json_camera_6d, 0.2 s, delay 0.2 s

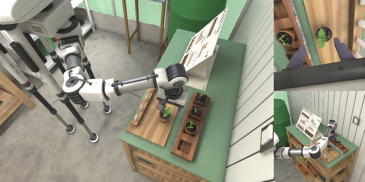R 144 76 741, 5 57 82, -91 -31 27, 68. Base. Camera 802, -5 -57 -82
{"arm": {"position": [0.144, 0.076, 0.741], "rotation": [-0.405, 0.766, -0.500, -0.913, -0.306, 0.271], "gripper": 0.068}, "base": [0.000, 0.000, 0.000]}

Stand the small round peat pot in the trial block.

{"arm": {"position": [0.131, 0.082, 0.758], "rotation": [-0.440, 0.798, -0.413, -0.894, -0.344, 0.288], "gripper": 0.068}, "base": [0.000, 0.000, 0.000]}
